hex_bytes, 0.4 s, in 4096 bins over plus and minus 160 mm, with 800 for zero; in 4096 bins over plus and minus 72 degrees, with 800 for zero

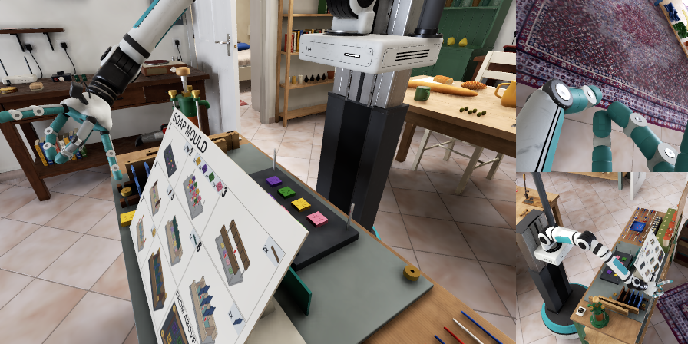R -419 254 488, -37 60 -71, -77 23 59, 12, tips 0 -14 146, 113 -36 129, 8 11 146, -8 11 146, -112 -36 130. Base. Camera 441, 0 52 86, 100 0 0

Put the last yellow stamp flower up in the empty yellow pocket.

6D47E397C802805809ED7800800800800800800800800800800800800813801807800800800
